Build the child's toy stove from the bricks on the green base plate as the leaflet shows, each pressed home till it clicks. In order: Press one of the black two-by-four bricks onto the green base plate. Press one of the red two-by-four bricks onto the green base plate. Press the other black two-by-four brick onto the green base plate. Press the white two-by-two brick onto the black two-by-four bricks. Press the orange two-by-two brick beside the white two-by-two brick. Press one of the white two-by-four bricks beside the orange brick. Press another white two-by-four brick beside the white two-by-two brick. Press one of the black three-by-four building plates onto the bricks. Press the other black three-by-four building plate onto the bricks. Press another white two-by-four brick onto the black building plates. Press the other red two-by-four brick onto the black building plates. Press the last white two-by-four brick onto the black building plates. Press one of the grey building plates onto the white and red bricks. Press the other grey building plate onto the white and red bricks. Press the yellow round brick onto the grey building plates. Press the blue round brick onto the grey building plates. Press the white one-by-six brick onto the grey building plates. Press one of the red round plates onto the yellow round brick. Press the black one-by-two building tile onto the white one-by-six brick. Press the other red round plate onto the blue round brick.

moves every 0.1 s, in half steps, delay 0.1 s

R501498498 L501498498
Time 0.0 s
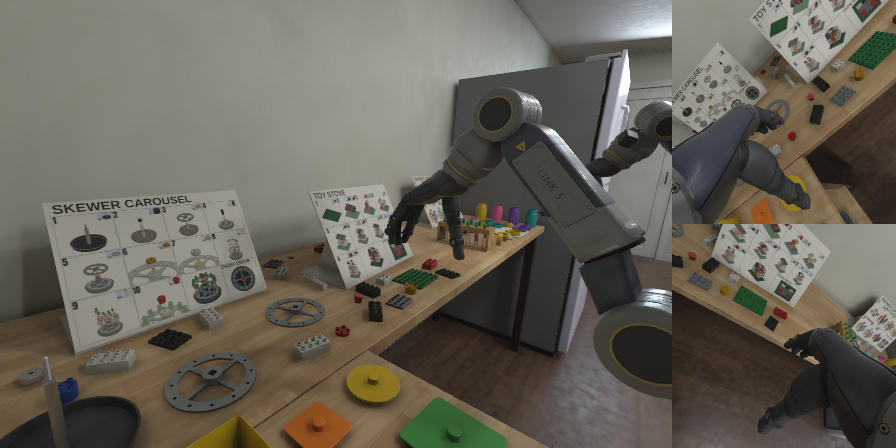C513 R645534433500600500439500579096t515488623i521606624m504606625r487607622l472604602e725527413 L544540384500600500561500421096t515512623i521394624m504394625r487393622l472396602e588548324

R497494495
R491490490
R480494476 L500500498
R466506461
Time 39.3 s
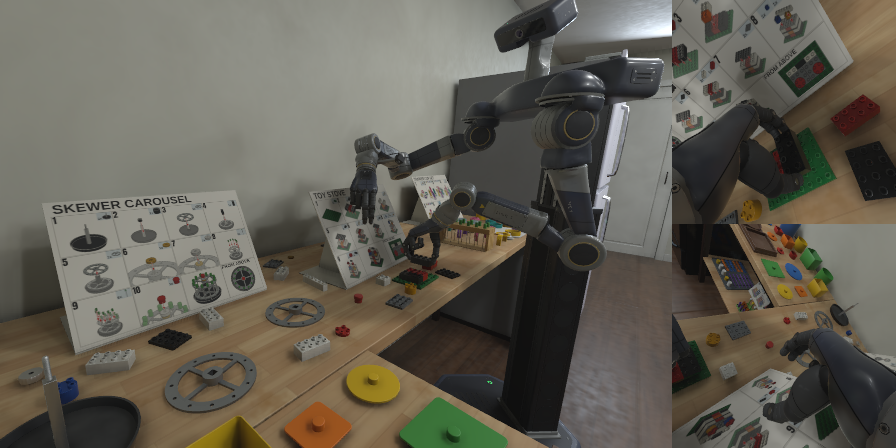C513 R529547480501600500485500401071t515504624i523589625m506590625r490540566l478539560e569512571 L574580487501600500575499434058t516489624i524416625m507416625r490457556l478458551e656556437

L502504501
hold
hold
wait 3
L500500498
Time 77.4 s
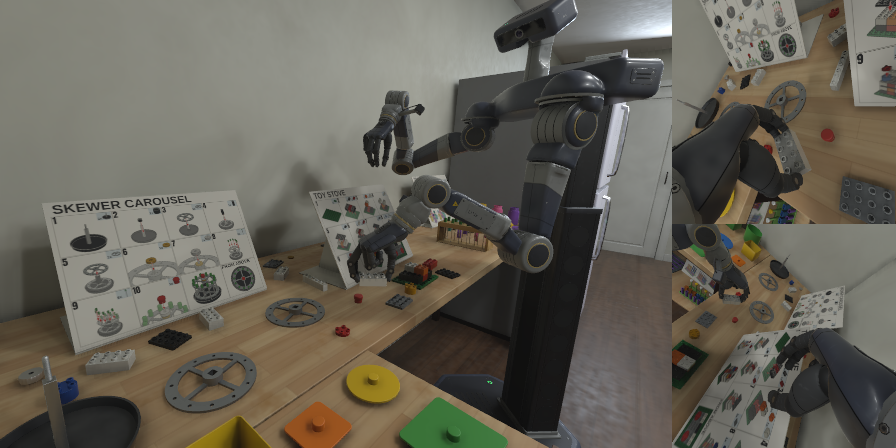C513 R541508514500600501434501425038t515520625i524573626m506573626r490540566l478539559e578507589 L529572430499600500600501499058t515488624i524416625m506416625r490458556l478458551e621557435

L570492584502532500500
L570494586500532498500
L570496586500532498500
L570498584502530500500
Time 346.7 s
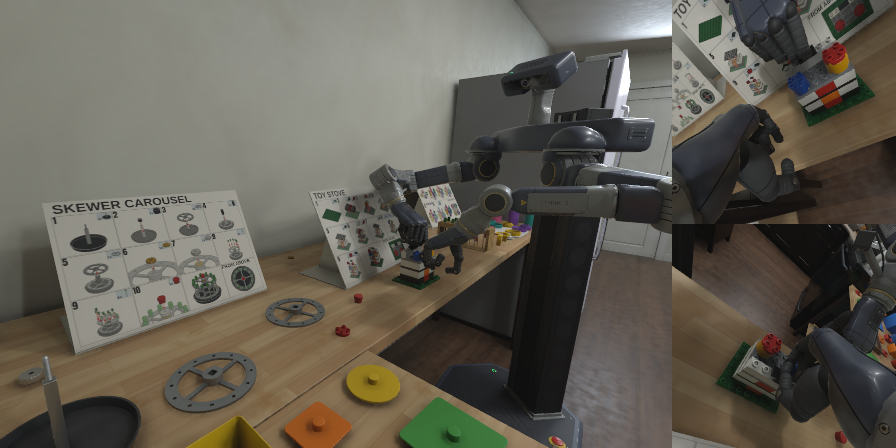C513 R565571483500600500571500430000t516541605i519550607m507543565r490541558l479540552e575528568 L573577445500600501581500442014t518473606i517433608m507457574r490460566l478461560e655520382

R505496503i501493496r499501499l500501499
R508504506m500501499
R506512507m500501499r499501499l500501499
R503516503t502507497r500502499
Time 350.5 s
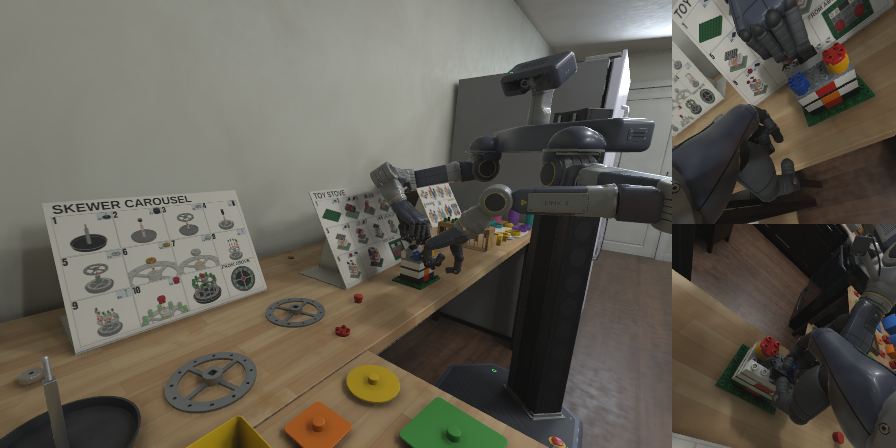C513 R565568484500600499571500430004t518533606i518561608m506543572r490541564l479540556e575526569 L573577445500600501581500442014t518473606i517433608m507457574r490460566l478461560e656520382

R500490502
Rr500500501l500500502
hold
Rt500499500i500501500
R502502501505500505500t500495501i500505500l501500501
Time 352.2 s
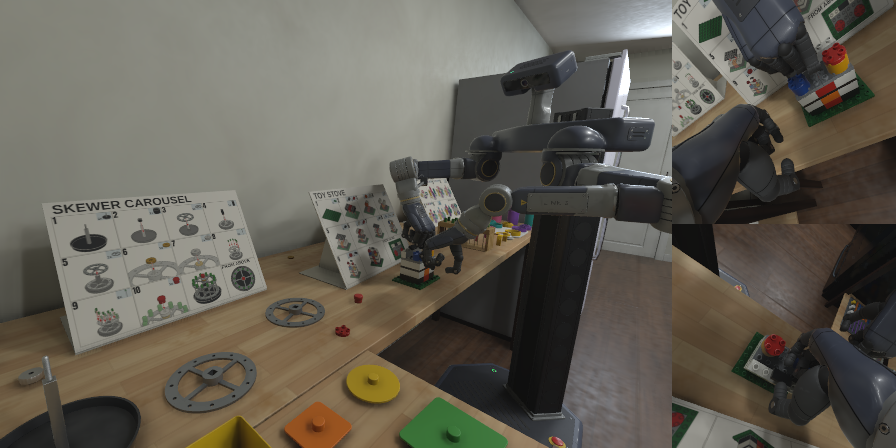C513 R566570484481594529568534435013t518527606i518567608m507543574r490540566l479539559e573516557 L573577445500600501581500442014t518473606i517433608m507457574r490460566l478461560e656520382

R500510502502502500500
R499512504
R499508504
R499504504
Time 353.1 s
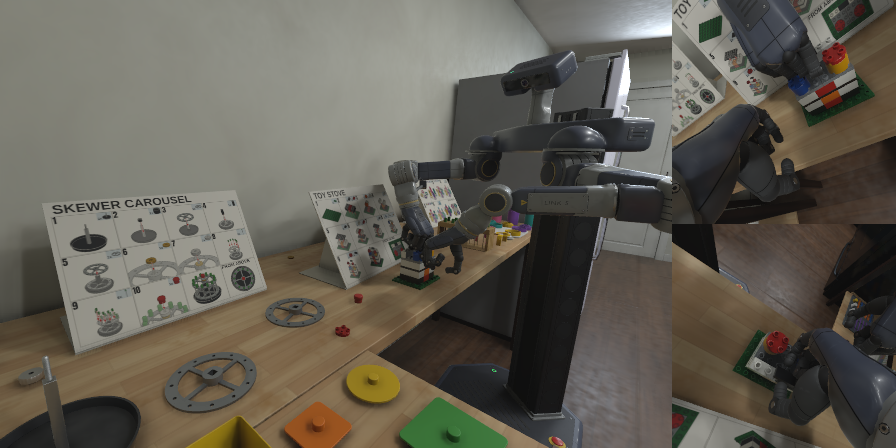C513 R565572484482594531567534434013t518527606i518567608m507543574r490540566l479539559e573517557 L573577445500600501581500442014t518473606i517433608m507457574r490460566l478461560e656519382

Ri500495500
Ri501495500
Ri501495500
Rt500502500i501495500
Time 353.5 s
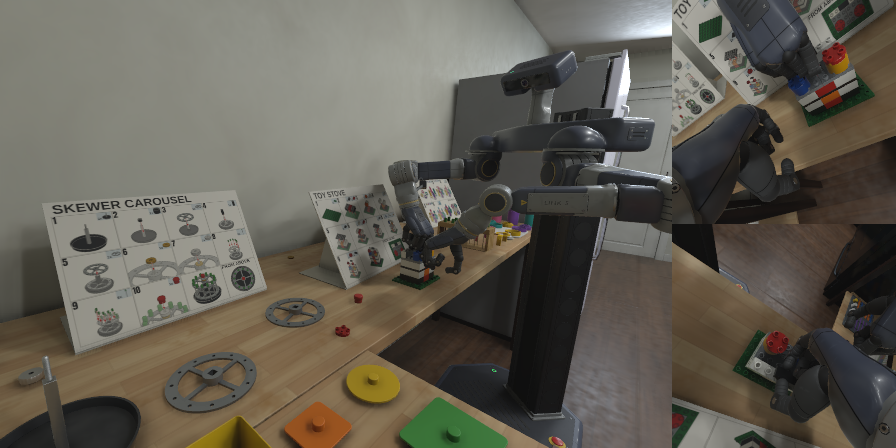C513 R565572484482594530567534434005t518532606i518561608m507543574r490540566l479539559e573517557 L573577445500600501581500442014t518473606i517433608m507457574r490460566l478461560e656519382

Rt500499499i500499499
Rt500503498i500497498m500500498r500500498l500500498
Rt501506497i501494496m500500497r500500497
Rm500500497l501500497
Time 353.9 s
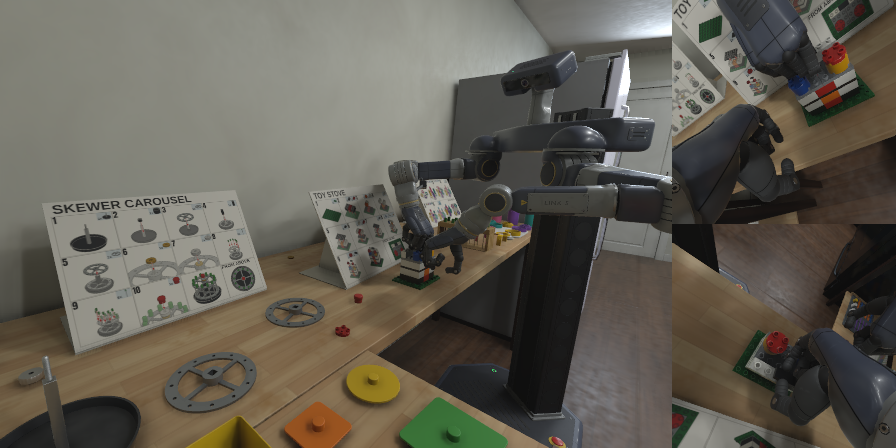C513 R565572484482594531567534434005t518532606i518559608m507543573r490540565l479539559e573517557 L573577445500600501581500442014t518473606i517433608m507457574r490460566l478461560e656520382

Rt501508497i502492497m500500497r500500497
Rm500500497r500500497l501500498
Rt500508496i501492496m500500497l500500498
Rm500500497r500500497l500500498
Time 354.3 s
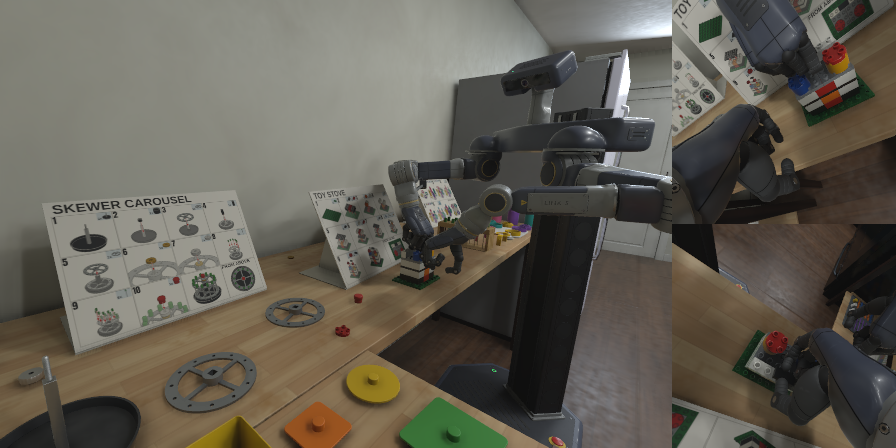C513 R565572484482594530567534434004t518532607i520558608m507544569r490540562l479540556e573517557 L573577445500600501581500442014t518473606i517433608m507457574r490460566l478461560e656519382

hold
Rm500500497r500501497l500501498
hold
Rm500500497r500501498l500501498
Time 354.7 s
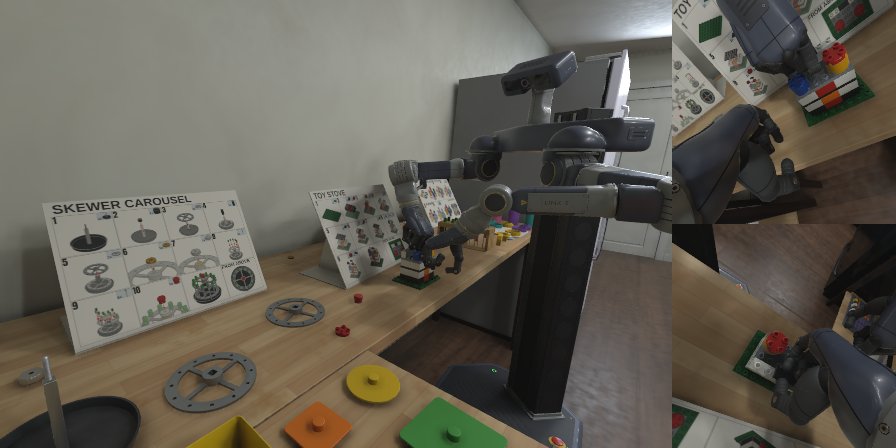C513 R565572484482594531567534434004t518533607i519559608m507544566r490540559l479540553e573517557 L573577445500600501581500442014t518473606i517433608m507457574r490460566l478461560e656520382

R502498501498500499500
R500494502492500494500m500501498r499501498l500501498
R499492502484500485500
R499492504479500480500
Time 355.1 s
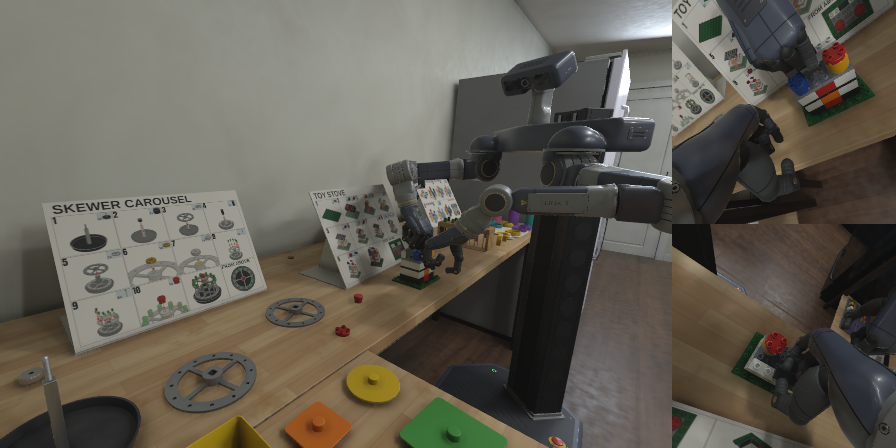C513 R565572484485595527568529433004t518533607i519559608m507544563r490541557l478541551e573518558 L573577445500600501581500442014t518473606i517433608m507457574r490460566l478461560e656520382

R498494507478500477500r500502499
R498496507478500477500
R498500507476500477500
R498500507481500482500
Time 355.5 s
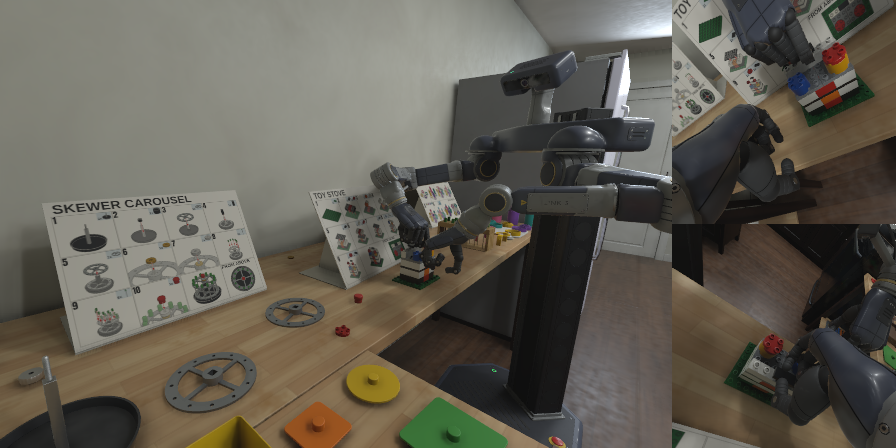C513 R565571484503599510571505430004t518533607i519559608m507545563r490543556l478542551e574524563 L573577445500600501581500442014t518473606i517433608m507457574r490460566l478461560e656520382

R499500504492500492500
hold
R504498501
R502498501500500500500e498492500
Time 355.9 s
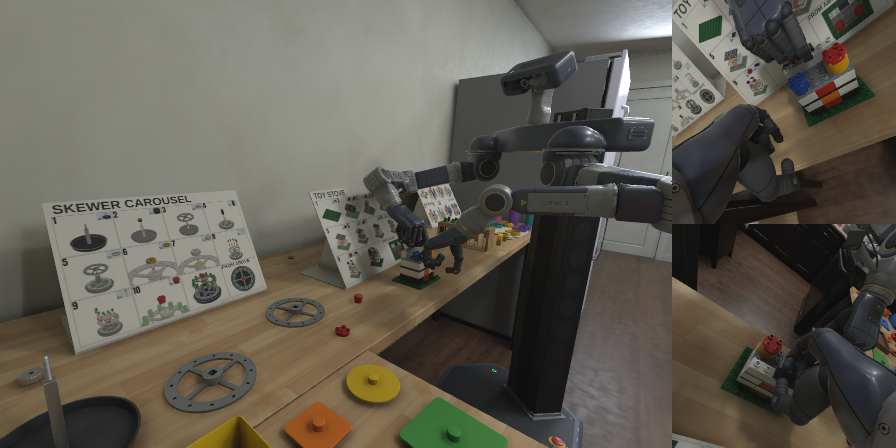C513 R565571484509600504571496430004t518533607i519559608m507545563r490543555l478542551e575528565 L573577445500600501581500442014t518473606i517433608m507457574r490460566l478461560e656520382

hold
hold
hold
R505500503503500495500
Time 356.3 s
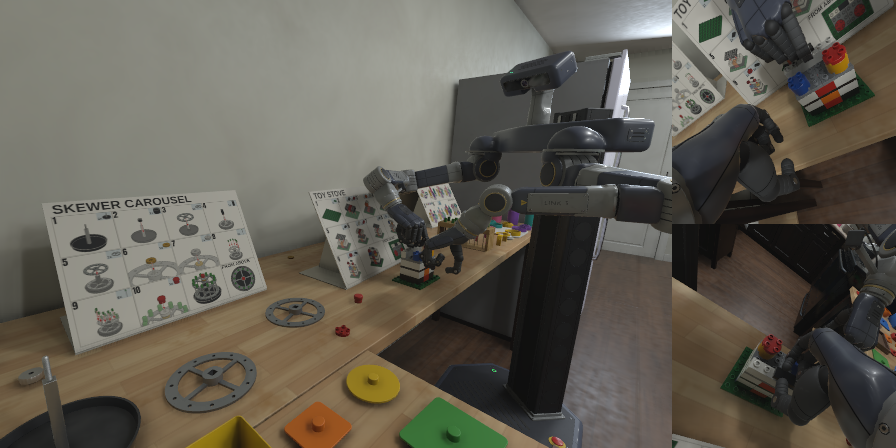C513 R565571484509600503571496430004t518533607i519559608m507545563r490543555l478542551e575527565 L573577445500600501581500442014t518473606i517433608m507457574r490460566l478461560e656520382

R505502503506500492500
R504502501505500495500
R502500501
hold
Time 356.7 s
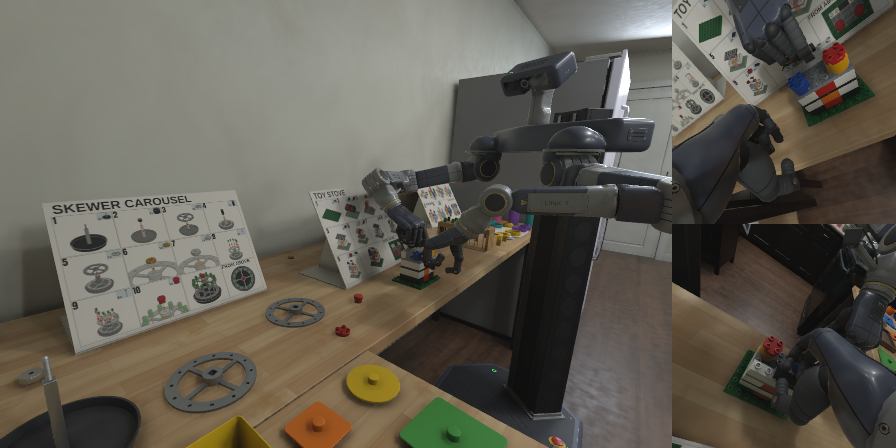C513 R565571484513599507571495430004t518533607i519559608m507545563r490543555l478542551e575527563 L573577445500600501581500442014t518473606i517433608m507457574r490460566l478461560e656520382

hold
hold
R500498502500500502500
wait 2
R502500501
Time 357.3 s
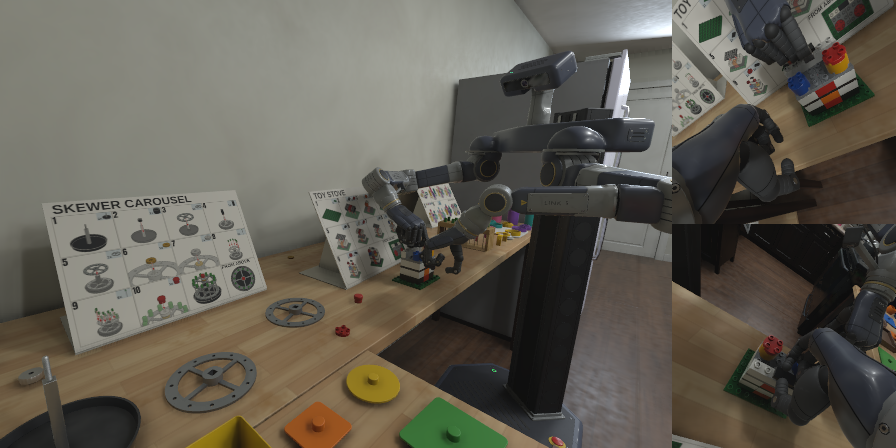C513 R565571484512599507571496430004t518533607i519559608m507545563r490543555l478542551e574527563 L573577445500600501581500442014t518473606i517433608m507457574r490460566l478461560e656520382

hold
R500502502
R500502502
R502502501
hold
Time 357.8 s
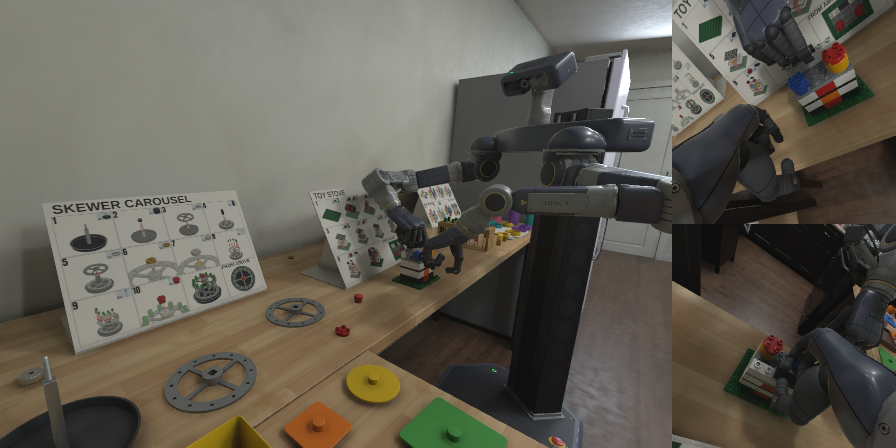C513 R565572484512599507571496430004t518533607i519559608m507545563r490543555l478542551e574527563 L573577445500600501581500442014t518473606i517433608m507457574r490460566l478461560e656520382

hold
R502502501t501509495i501491496
R502504501t502511494i502490495
R502506501
R503508503i502489494
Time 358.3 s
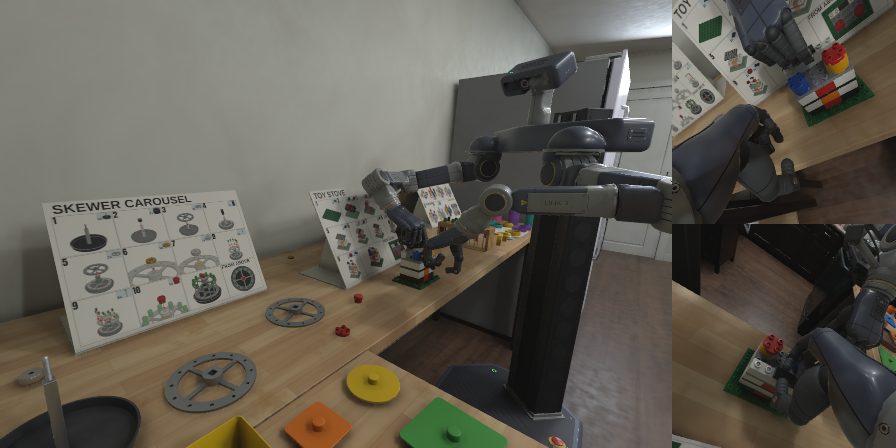C513 R565572484512599507571496430004t518533606i519559608m507545563r490543555l478542551e575527563 L573577445500600501581500442014t518473606i517433608m507457574r490460566l478461560e656520382

R505510503t501511494
R505510503
hold
hold
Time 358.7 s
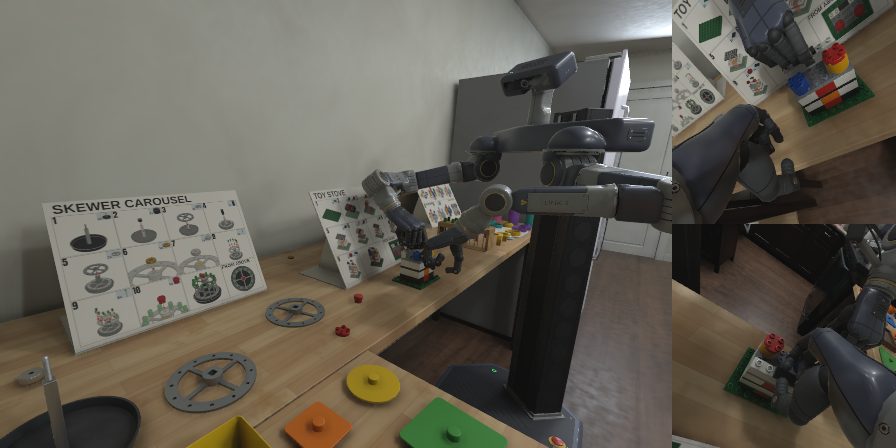C513 R565573484512599507571496430004t518533606i518559608m507545563r490543555l478542551e575528563 L574577445500600500581500442014t518473606i517433608m507457574r490460566l478461560e656520382

hold
R502504501
R502500501500500502500t501508496i502491496
Rt500503499i500497499
R501500504t500499500i500501500
Rt500497501i500502500
Rt500496500i500504500
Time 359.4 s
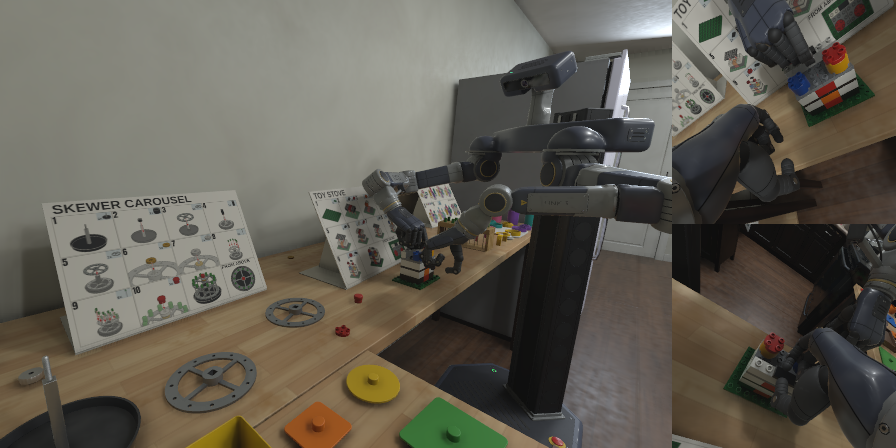C513 R565573484511599507571497430005t518533606i518559608m507545563r490543555l478542551e575528563 L573577445500600501581500442014t518473606i517433608m507457574r490460566l478461560e656520382

Rt500495500i500504500
R502498501t500498500i499504500
R502498501m500499505r500499502l500499501
R502496501t499501500m500498507r500498506l500498505 L502498501t499499500
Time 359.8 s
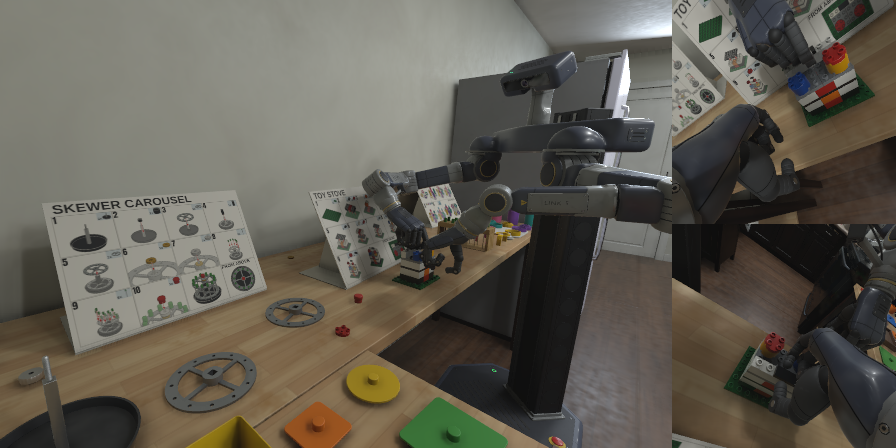C513 R565573484511599507571497430012t518528607i518564608m507545563r490543555l478542551e575528563 L573577445500600501581500442014t518473606i517433608m507457574r490460566l478461560e656520382

R502484501m500499508r500498505l500499504 L498492499498496500500t500497499i501503499m500500499r500500499l501500499
R503470503m500500506r500499507l501499506 L488486493498492500500t499500500i500501500m500500501r500499500l501500500
R506462507r500499505 L476490485500484500500t500498499i500502499m499500500r500500499
R511462512499500502500m499501502r500499504l501499504e497482515 L464496478500476500500t500500501i500499500m500500501r500500501
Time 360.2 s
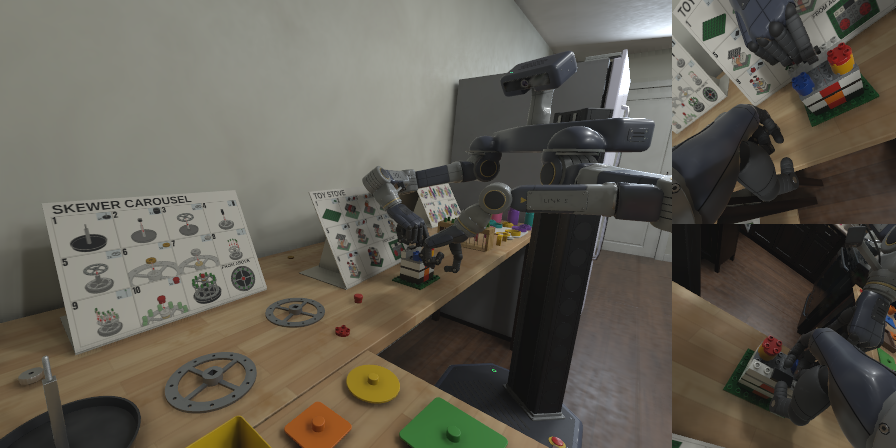C513 R565570485511599507571497430011t517529607i517565608m507543572r490541561l478540555e574527563 L572575444500600500583500444011t517472606i518435607m507457573r490460566l479461559e655519382

R518474524497500505500r500500502l500500502e500488533 L454502470500472500500
R527488537497500505500m500500501r500500501 L445506466500468500500i500499501
R539506550496500507500m500500501 L442508463498466500500
R547520561494500510500 L439508461499466502500t500500499e460502505
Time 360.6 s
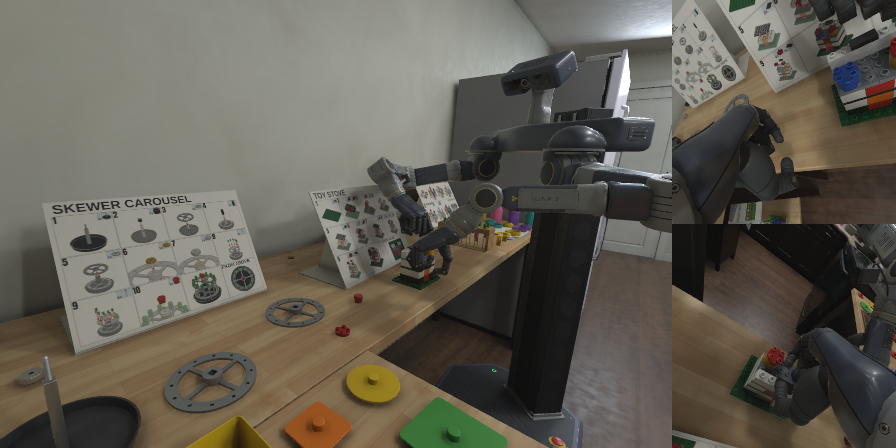C513 R569564489508599505571498430011t517529607i517565608m506544573r490540566l479539559e575525571 L562576438501600501593500463012t517472607i518434607m507457574r490460566l479461560e649519382

R550528562494500510500 L437510462499464502500
R544530555496500507500e528524565 L437510460498464500500
R530528538497500505500 L436510458500466500500
R518522524499500502500 L434510456500466502500
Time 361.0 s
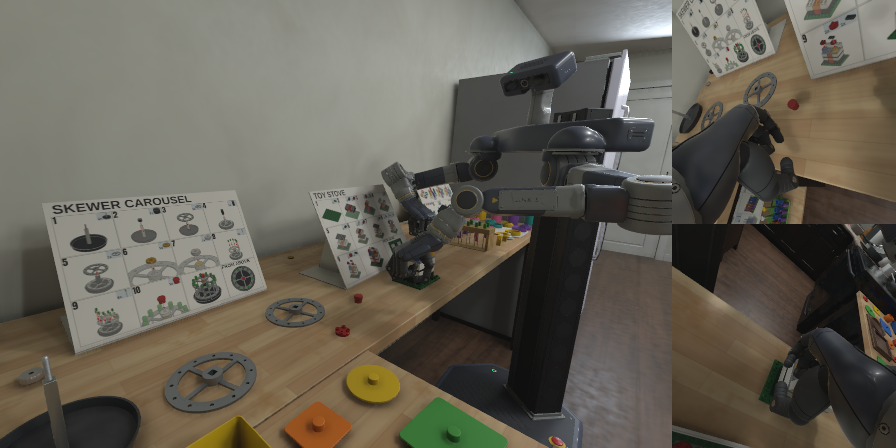C513 R578570502501600501571500430011t517529607i517566608m506543574r490540566l478539559e581531588 L547578428501600500599499489012t517472606i518434608m507457574r490460567l479461560e640520384

R511510512 L433510454498466500500e448506517
L434510456498466500500e445500519
L432510457498466500500e442504524
L432510457498466500500e441506529
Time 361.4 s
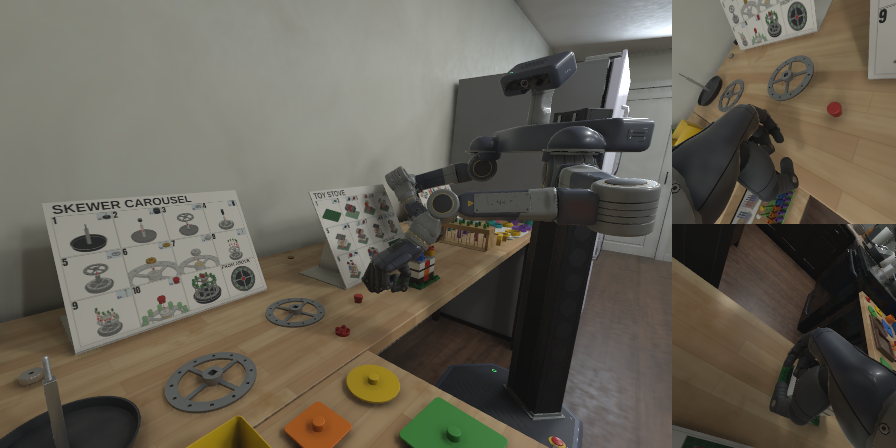C513 R580573505500600501571501430011t517529607i517566608m506543574r490540566l478539559e583533592 L532581418501600500599499516012t517472606i518434608m507457574r490460567l479461560e629521387

L434510458499466502500e438508533
L437510460499466502500e439508537
L444514464498470500500e443506538
L454518470498474500500e450508539
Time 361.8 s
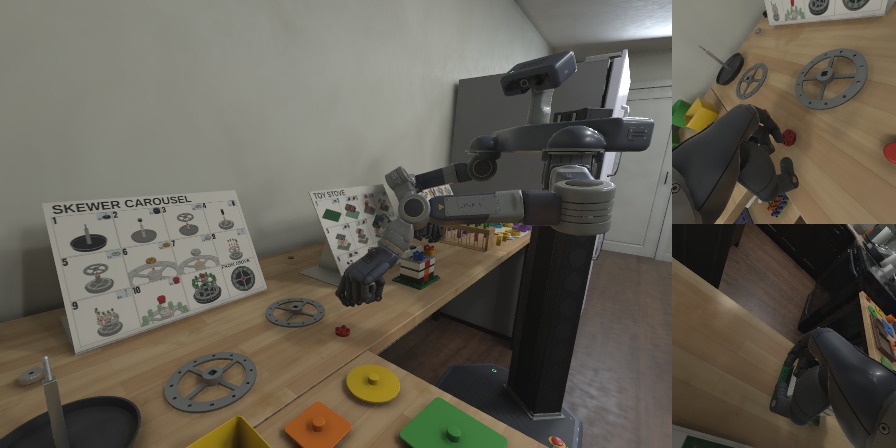C513 R580573505500600501571501430011t517529607i517566608m506543574r490540566l478539559e583533592 L517584408501600500591499541012t517472606i518434608m507457574r490460567l479461560e616523394

L469520481499482502500e466508529
L485518489499492502500
L497510495498496500500
hold
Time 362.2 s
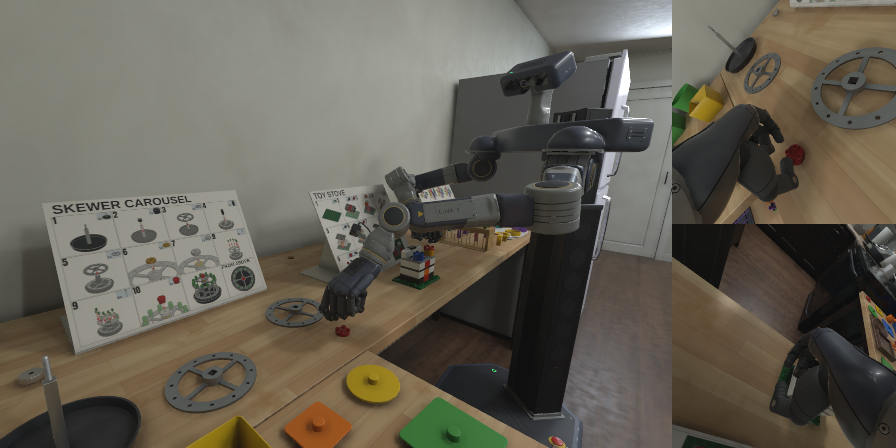C513 R580573505500600501571500430011t517529607i517566608m506543574r490540566l478539559e583533592 L509588403501600500585500553012t517472606i518434608m507457574r490460567l479461560e608524400

hold
hold
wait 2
L501498504
hold
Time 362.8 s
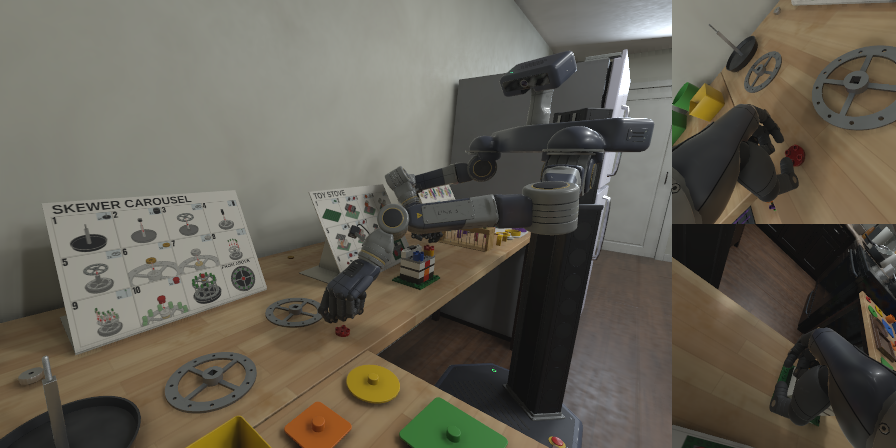C513 R580573505500600501571500430011t517529607i517566608m506543574r490540566l478539559e583533592 L509589403501600499584500554012t517472606i518434608m507457574r490460567l479461560e608524401

hold
hold
L504504501
L506510499502502501500
L506516499
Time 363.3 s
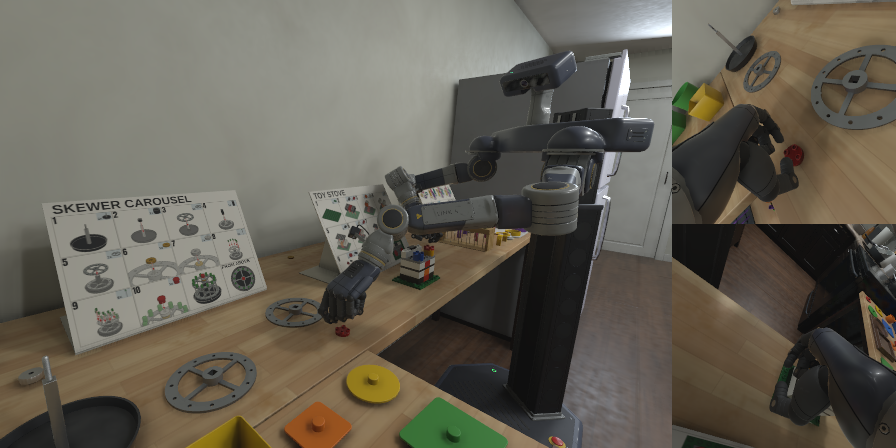C513 R580573505500600501571500430011t517529607i517566608m506543574r490540566l478539559e583533592 L509590403500600500584500554012t517472606i518434608m507457574r490460567l479461560e608525401

L502520500
L500518502
L503512503
L502506501
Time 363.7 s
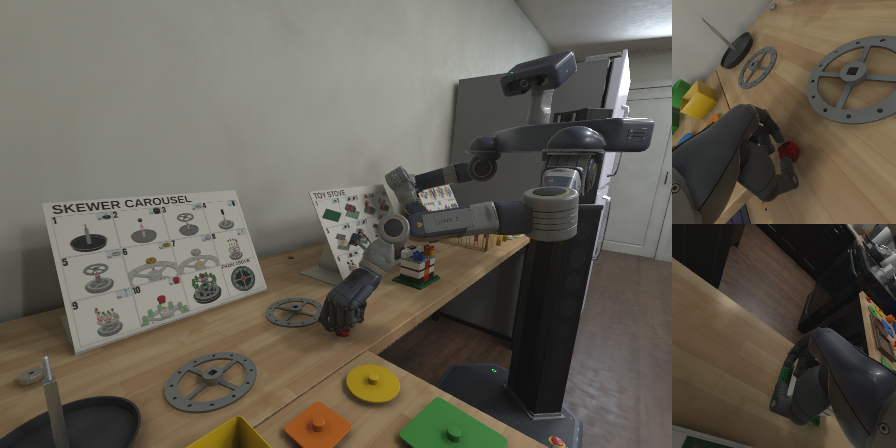C513 R580573505500600501571500430011t517529607i517566608m506543574r490540566l478539559e583533592 L509594403500600501585500553012t517472606i518434608m507457574r490460567l479461560e608527401

L502502500
hold
L502498501
Lt500495500i500505500
hold
